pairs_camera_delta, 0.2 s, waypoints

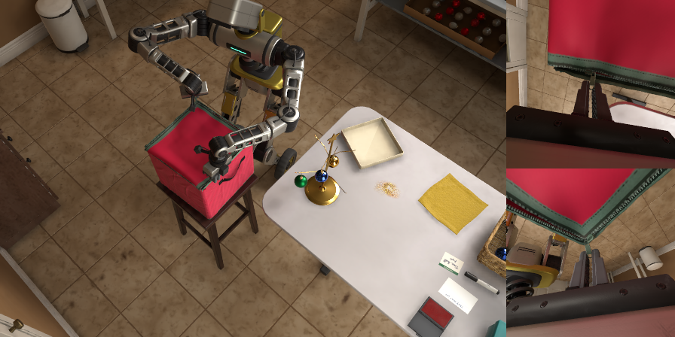R -252 -318 2040, -7 8 99, -98 19 -8, 7. L -146 38 1831, -12 55 82, 65 -59 49, 7. Base. Camera 2569, -3 -49 -87

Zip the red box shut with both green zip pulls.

R: position x=+1 y=+5 z=-1 rotation rx=-1.1 ry=+0.5 rz=-0.2 grip=-7 | L: position x=-3 y=-9 z=+9 rotation rx=+0.6 ry=-1.8 rz=-0.2 grip=-7 | base forward=+0 left=+0 turn_left=+0.0
